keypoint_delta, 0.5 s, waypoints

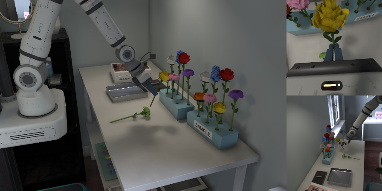R 47 516 1107, 55 83 7, 26 -9 -96, 4. Camera 660, 0 43 90, 100 1 0

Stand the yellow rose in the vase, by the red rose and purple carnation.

R564538524563424541563429551
